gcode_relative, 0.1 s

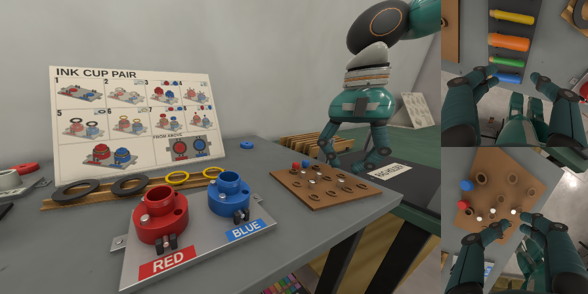R 344 -392 71, -6 -3 -100, -88 -47 7, 17, tips 0 -17 145, 12 17 146, -12 16 146. L 396 248 114, -1 2 -100, 29 -96 -2, 53, tips 0 36 146, 12 -35 146, -12 -35 146. Base. Head -23 20. Camera 193 -37 209, 86 -37 -34, -40 -92 0

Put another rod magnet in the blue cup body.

T1 G91 G1 X0.0 Y-0.5 Z-3.1 A-0.2 B-0.1 C0.0 S16.9
T2 G91 G1 X0.0 Y0.0 Z0.0 A0.0 B0.0 C0.0 S53.3
